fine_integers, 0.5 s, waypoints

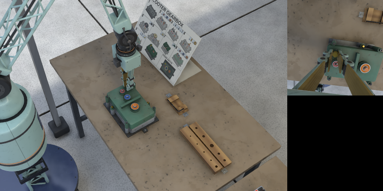R 579 -141 116, 0 0 -100, 0 -100 0, 18. Camera 6 -1146 1547, 33 50 -80, 84 -55 0
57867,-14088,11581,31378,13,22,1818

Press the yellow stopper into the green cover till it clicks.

57988,-14062,11856,31372,21,6,43
